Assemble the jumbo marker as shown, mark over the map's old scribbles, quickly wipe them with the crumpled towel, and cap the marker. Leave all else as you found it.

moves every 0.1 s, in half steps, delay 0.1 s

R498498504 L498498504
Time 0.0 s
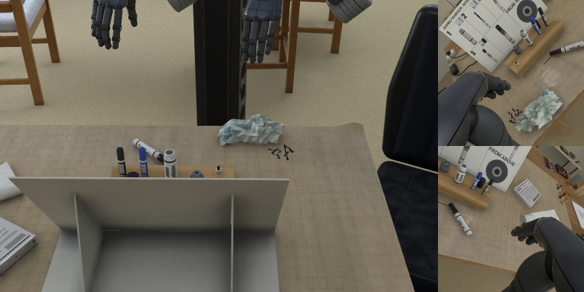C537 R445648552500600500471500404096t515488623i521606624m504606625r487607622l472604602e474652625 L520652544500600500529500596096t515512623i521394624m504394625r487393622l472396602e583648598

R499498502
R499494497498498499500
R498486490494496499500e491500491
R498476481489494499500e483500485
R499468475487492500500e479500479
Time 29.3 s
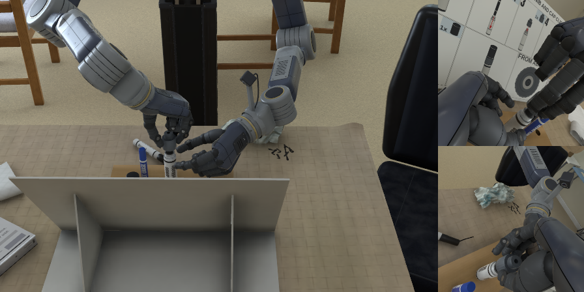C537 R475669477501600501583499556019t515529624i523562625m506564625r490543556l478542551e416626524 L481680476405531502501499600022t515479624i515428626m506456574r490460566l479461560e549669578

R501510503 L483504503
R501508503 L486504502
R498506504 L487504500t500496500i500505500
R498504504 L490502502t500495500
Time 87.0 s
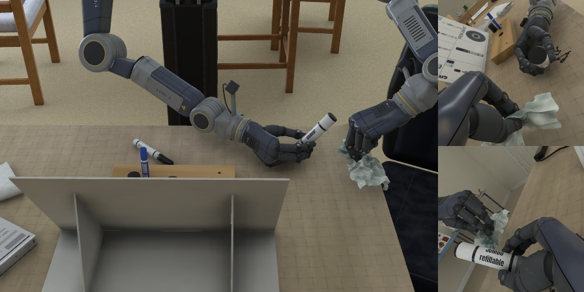C537 R549692504598512516514509401017t515530624i524563626m506561624r490543555l478542551e430664558 L573686487486599498598514515000t515462625i522451625m506453626r490457556l478458551e595618560

R522500513
R497500510
R472500502
R496498505503500499500
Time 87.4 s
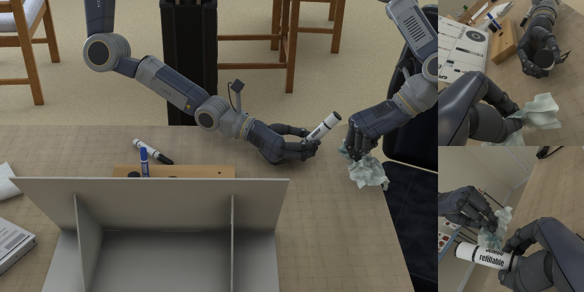C537 R551692506598513516515509401017t516530624i524563626m506561624r490543555l478542551e431664559 L573687487486599498598514515000t515462625i522451625m506453626r490457556l478458551e595618560

R526498511
R487498505
R429498494
R464498500
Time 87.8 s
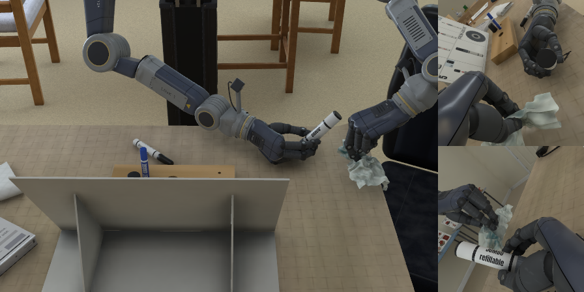C537 R548692506598513516514510402017t516530624i524563626m506561624r490543555l478542551e425665559 L573687486486599498598514515000t515462625i522451625m506453626r490457556l478458551e595618560

R551498514e552494490
R556498517498498499500
R477498502
R416498490
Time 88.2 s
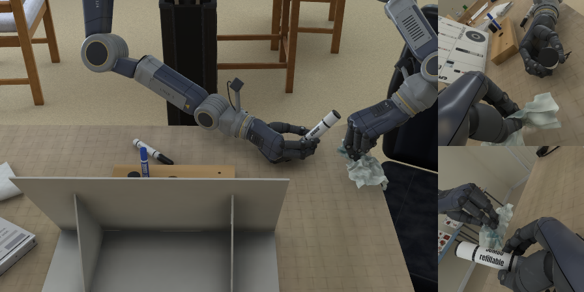C537 R552692507598512516515510402017t516530624i524563626m506561624r490543555l478542551e432664558 L573686487486599498598514515000t515462625i522451625m506453626r490457556l478458551e595618560

R470498503e476496490
R561498517e559488480
R561498517e554490482
R476500504
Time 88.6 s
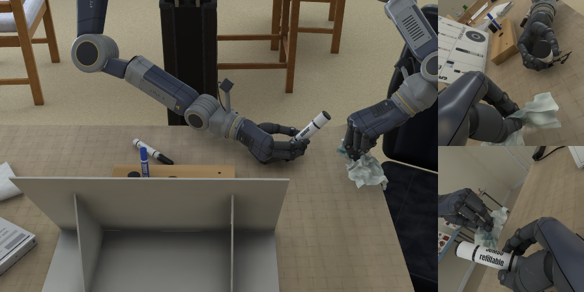C537 R551692508598512517516510402017t516530624i524563626m506561624r490543555l478542551e431663556 L572686486486599498598514515000t515462625i522451625m506453626r490457556l478458551e595618560

R417498493
R474498503e483496494
R565498517e564488478
R556498517t500512497i498489497m500499500e550492484
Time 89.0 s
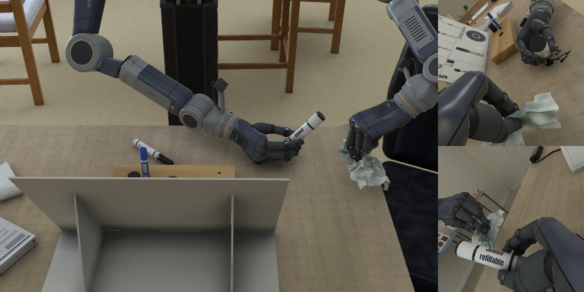C537 R544692507598512516514510402017t516530624i524563626m506561624r490543555l478542551e423663556 L573686487486599498598514515000t515462625i522451625m506453626r490457556l478458551e595618560

R467498499
R419498492
R484498505e493494492
R571500519t502510498i499492497e570484476
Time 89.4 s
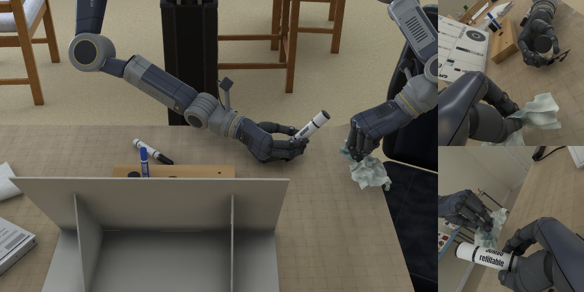C537 R543692507598512515514510402017t515530624i523562626m506561625r490543555l478542551e423662555 L573687486486599498598514516000t515462625i522451625m506453626r490457556l478458551e595618560

R548500515t502509498m501500500e544494488
R458500499t502508498e458508513
R428498493m500501500e437510516
R501496507i499492498
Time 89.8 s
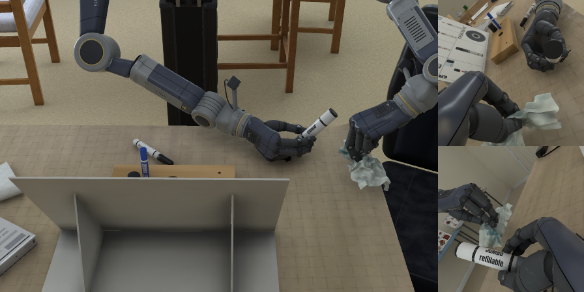C537 R547693509598513516515509402017t515529624i524562626m507561625r490543555l478542551e424662555 L574687487486599498598515515000t515462625i522451625m506453626r490457556l478458551e595618560

R580498519t501509498m499498499
R550500516t501511497i499491497m500497498
R458500499m500497499e462510519
R401498489e418512527
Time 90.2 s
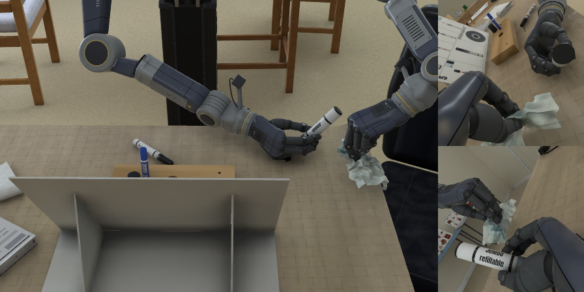C537 R551692510598512516515509402017t515529624i524562626m506560624r490543555l478542551e426664558 L573687487486599498598514515000t515462625i522451625m506453626r490457556l478458551e595618560

R452498499e468506515
R535498510
R584500519
R584500519 L505500503
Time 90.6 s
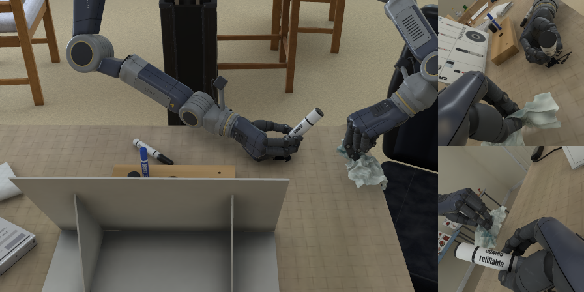C537 R545692510598512516515510402017t515529624i524562625m506560624r490543555l478542551e424665560 L572686487486599498598514515000t515462625i522451625m506453626r490457556l478458551e595618560

R524500510
R452498499t503512497
R411498490
R415498492
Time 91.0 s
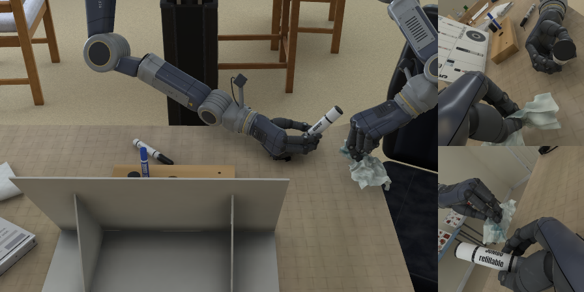C537 R548692511598513516515510402017t515529624i524562625m506560624r490543555l478542551e424666561 L573686487486599498598515515000t515462625i522451625m506453626r490457556l478458551e595618560

R477498502
R547498512
R584500519
R579500516
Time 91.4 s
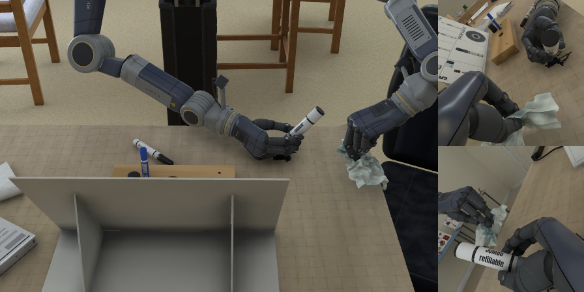C537 R545692511598512516515510402017t515529624i524562625m506560624r490543555l478542551e425666561 L572686487486599498598514515000t515462625i522451625m506453626r490457556l478458551e595618560

R516498508
R446498496
R410498489
R417498493
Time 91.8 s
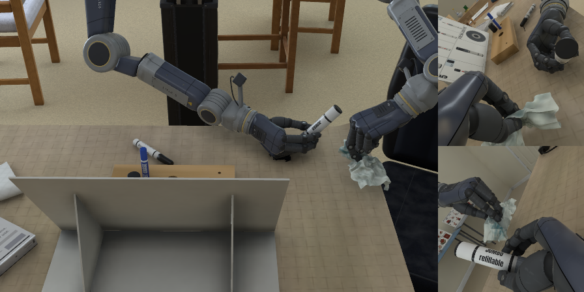C537 R548692512598513516515510402017t515529624i524562625m506560624r490543555l478542551e424666562 L573686487486599498598514515000t515462625i522451625m506453626r490457556l478458551e595618560

R479498503
R547498512
R582498518
R579498516
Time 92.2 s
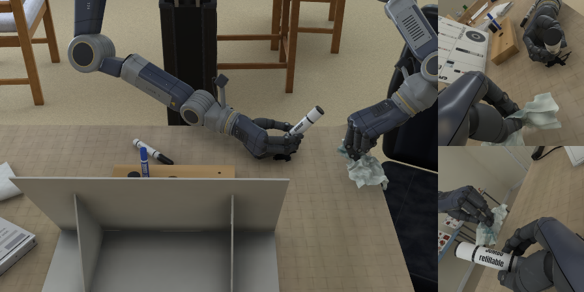C537 R548692512598512516515510402017t515529624i524562625m506560624r490543555l478542551e429666563 L573686487486599498598514515000t515462625i522451625m506453626r490457556l478458551e595618560

R517498506
R446498496
R411498490
R417498493
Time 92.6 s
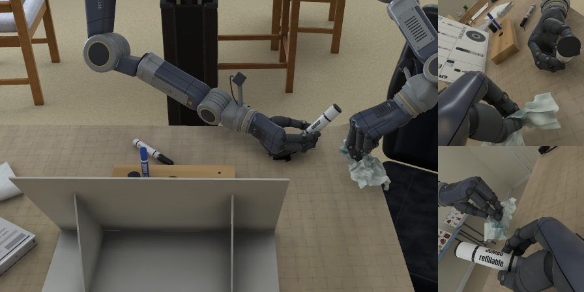C537 R550692513598513516515509402017t515529624i524562625m506560624r490543555l478542551e428667563 L573686487486599498598515515000t515462625i522451625m506453626r490457556l478458551e595618560

R478498500m500499500
R547498512
R584500519
R578500518
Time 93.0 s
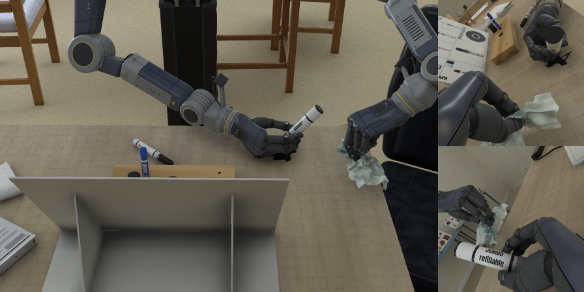C537 R548692513598512516515510402017t515529624i524562625m506560624r490543555l478542551e429667564 L573686487486599498598514515000t515462625i522451625m506453626r490457556l478458551e595618560

R521498508
R454498498
R420498490t502510497i498492498m499500500
R421498493
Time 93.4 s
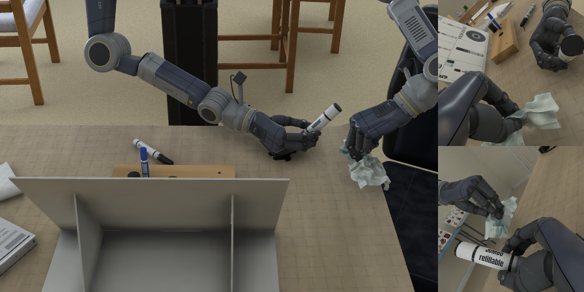C537 R551693514598513516515510402017t515529624i524562625m506560624r490543555l478542551e429667565 L573686487486599498598515515000t515462625i522451625m506453626r490457556l478458551e595618560

R452500499
hold
R501498503
R499498502
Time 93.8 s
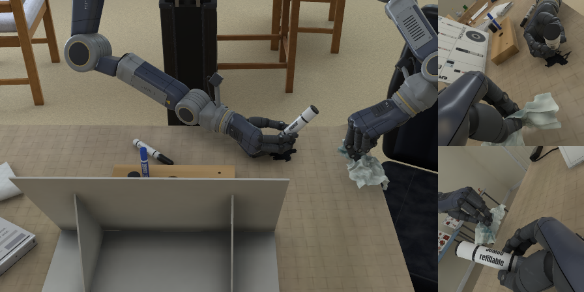C537 R540692513598512516515510402017t516530624i524563626m505560625r490543555l478542551e419667565 L573686487486599498598514515000t515462625i522451625m506453626r490457556l478458551e595618560

hold
R499498502
R526498506t501511497i499490497m501499499
R556498509
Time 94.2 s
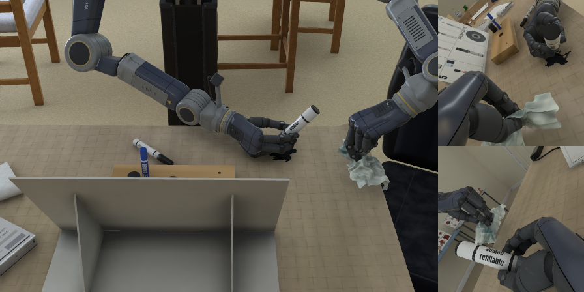C537 R541692513598512516515510402017t516530624i524563626m505560625r490543555l478542551e419667564 L573686487486599498598514515000t515462625i522451625m506453626r490457556l478458551e595618560

R571498515
R566498515
R513500506
R449498495
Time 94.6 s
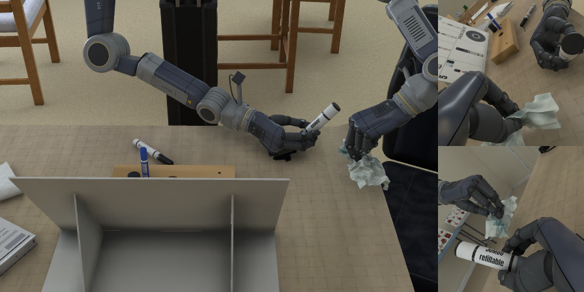C537 R554692515598512517515510402017t515530624i524562626m506560624r490543555l478542551e432667565 L573686487486599498598514515000t515462625i522451625m506453626r490457556l478458551e595618560

R414498489
R419498492
R479498503
R545500513
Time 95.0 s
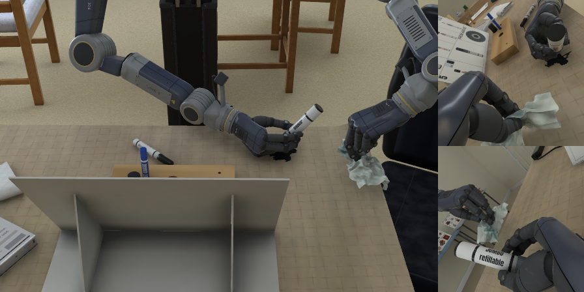C537 R541692513598512516514510402017t515530624i524562626m506560624r490543556l478542551e420667565 L572686487486599498598514515000t515462625i522451625m506453626r490457556l478458551e595618560

R580500519
R574500516
R514500507
R446498496
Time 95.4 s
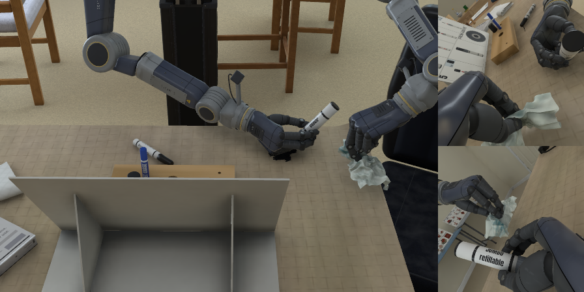C537 R555692516598512517516509402017t515530624i524562626m506560624r490543555l478542551e431667566 L573687487486599498598515515000t515462625i522451625m506453626r490457556l478458551e595618560

R411498490
R419498493
R479500503
R546500511
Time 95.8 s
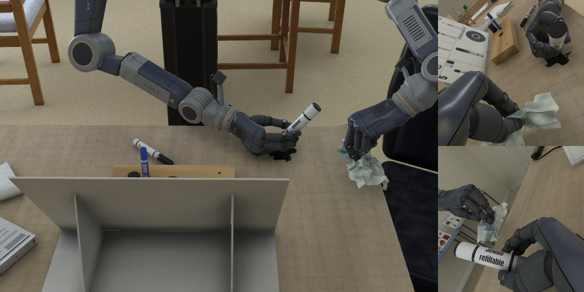C537 R539692514598512515514510401017t515530624i524562626m506561624r490543555l478542551e420668567 L572686487486599498598514515000t515462625i522451625m506453626r490457556l478458551e595618560

R581500517
R576500517
R518500509
R448498497
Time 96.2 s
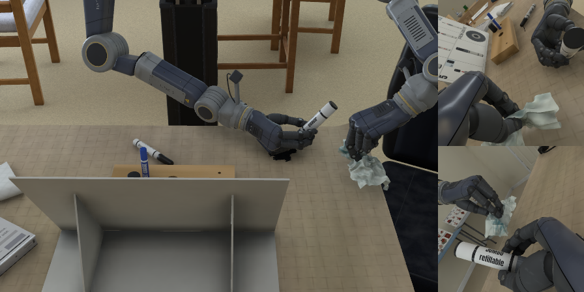C537 R554692517598512517516510402017t515530624i524562626m506561624r490543555l478542551e431668567 L573687487486599498598515515000t515462625i522451625m506453626r490457556l478458551e595618560

R411498490
R417498493
R477498502
R544500510
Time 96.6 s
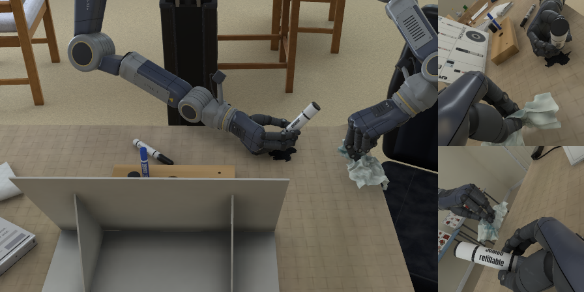C537 R540692515598512516515510402017t515530624i524562626m506561624r490543555l478542551e419668568 L572686487486599498598514515000t515462625i522451625m506453626r490457556l478458551e595618560

R581500517
R576500517
R518500509
R448498497
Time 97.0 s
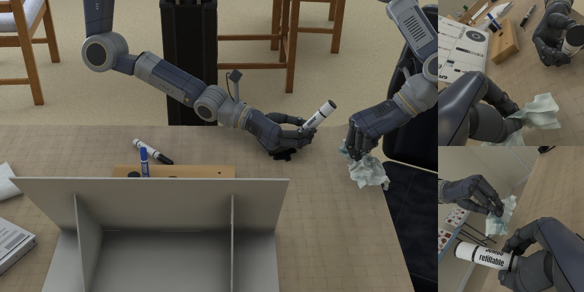C537 R553692517598512517515510402017t515530624i524562626m506561624r490543555l478542551e431668568 L573686487486599498598514515000t515462625i522451625m506453626r490457556l478458551e595618560

R412498488
R418498491
R477500502
R544500510
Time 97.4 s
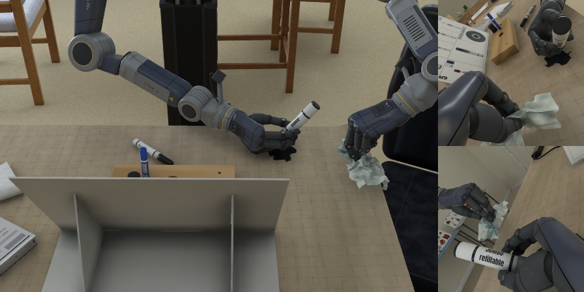C537 R540692516598512516515510402017t515530624i524562626m506561624r490543555l478542551e419668569 L572686487486599498598514515000t515462625i522451625m506453626r490457556l478458551e595618560

R580500519
R576500517
R516498508
R448498497
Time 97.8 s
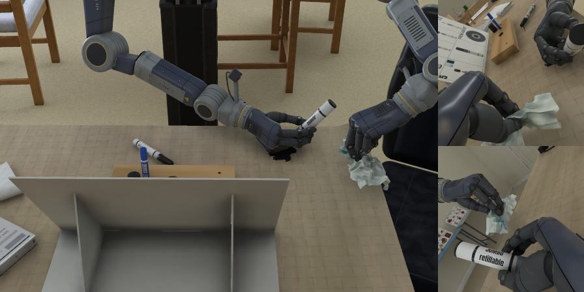C537 R553692518598512517515510402017t515530624i524562626m506560624r490543555l478542551e431669569 L573686487486599498598514515000t515462625i522451625m506453626r490457556l478458551e595618560

R414498489
R419498493
R472498502
R538498510
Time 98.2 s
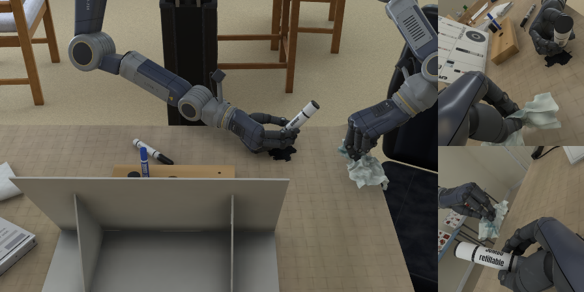C537 R539692516598512516514510402017t515530624i524562626m506561624r490543555l478542551e419669570 L572686487486599498598514515000t515462625i522451625m506453626r490457556l478458551e595618560

R574500516
R573500516
R524498510
R468498502
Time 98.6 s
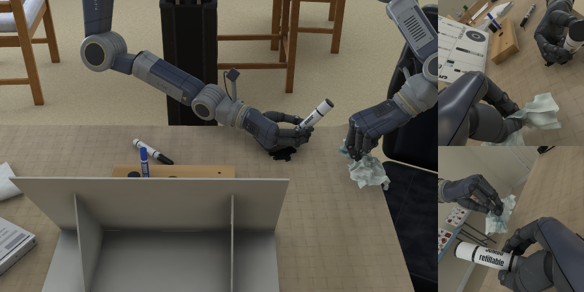C537 R551692519598512517515510402017t515530624i524562626m506560624r490543555l478542551e429669570 L573686487486599498598514515000t515462625i522451625m506453626r490457556l478458551e595618560

R475498501
R520498510
R517500511
R479500503
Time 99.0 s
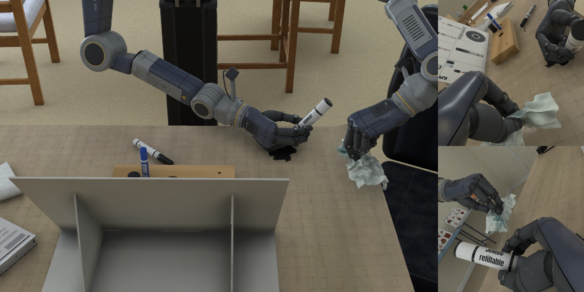C537 R550692519598512516515510402017t515530624i524562626m506561624r490543555l478542551e429669571 L572686487486599498598514515000t515462625i522451625m506453626r490457556l478458551e595618560

R481498502
R512498508t503511497m500500501
R513500511
R488500505
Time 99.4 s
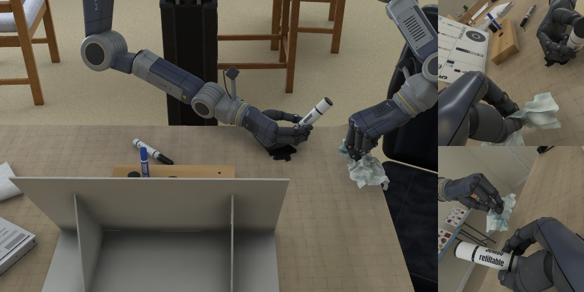C537 R550692520598512516515510402017t515530624i524562626m506561624r490543555l478542551e428670572 L573686487486599498598514515000t515462625i522451625m506453626r490457556l478458551e595618560

R479498501t502510497i498491497m500497498
hold
R496490503t502509498i498492497m500499499
R497478501t502511497i498491497
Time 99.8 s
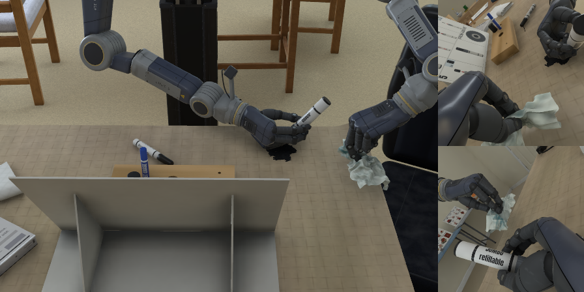C537 R548692521598512516515510402016t516530624i524562626m507560624r490543555l478542551e426670573 L573686487486599498598514515000t515462625i522451625m506453626r490457556l478458551e595618560

R497480501t502513497i498490497m499498499
Rt502514496i498489497m499497499
Rt502514496
hold
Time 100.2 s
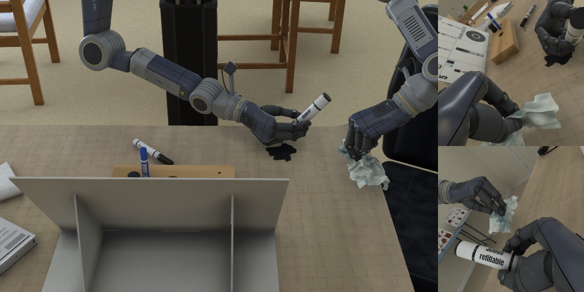C537 R548690521598512516515510402016t516530624i523563626m506560624r490543555l478542551e426670573 L573686487486599498598514515000t515462625i522451625m506453626r490457556l478458551e595618560

R497496501t501512497i499490497m500499500
R480484499t501511497 L493500505
R456470499t501510498i499491497 L486504511499498497500
R439470497m500500499 L476508517500496496500
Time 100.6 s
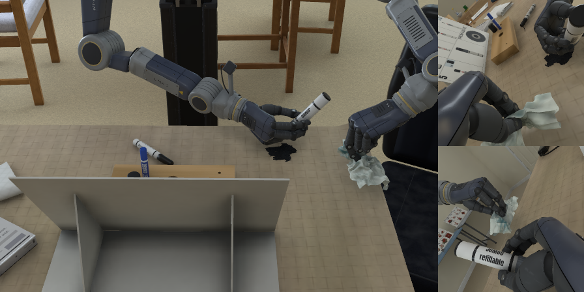C537 R547688520598512516515509402016t515530624i524562626m506560625r490543555l478542551e424670574 L572686487486599498598514515000t515462625i522451625m506453626r490457556l478458551e595618560

R436480498t501509498 L466512524501492494500
R435488497t502509498i499493498m501500500 L460516527501492494500
R435490497 L461516530501492494500e511500528
R425488494 L451522536502490492500e512496530
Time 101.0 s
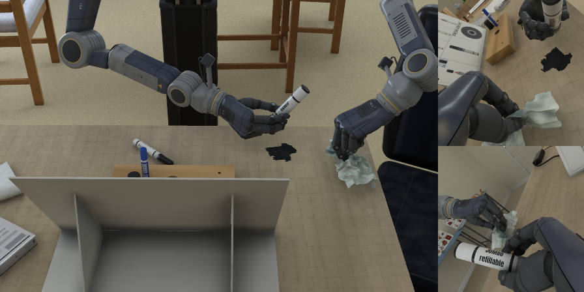C537 R532683519598512516514510402017t515529624i524562626m506561624r490543555l478542551e408668573 L565690492491600498597510521000t515462625i522451625m506453626r490457556l478458551e598619568

R403484493t502508498 L435530546503486490500e512496530
R383484494t502507498m499500500 L424534550503486488500
R369482494i499494498r500500501l501500501 L431532540503490490500
R373482491 L442530527500492496500
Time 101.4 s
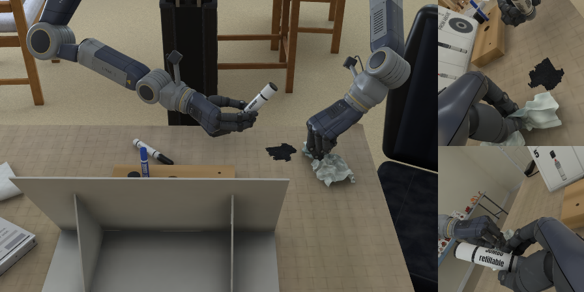C537 R514680517598512515514509401017t515529624i524562626m506561625r490543555l478542551e392661571 L554696500498600500596502529000t515462625i523451625m506453626r490457556l478458551e600618573

R399484493t502508498m500499499 L462524515
R431488495t502510498i498492498m500498499 L471516506500500500500
R467494499t502511497i498491497 L452508503e492498471
R491498500t502512497m500497499 L428506507e490494462
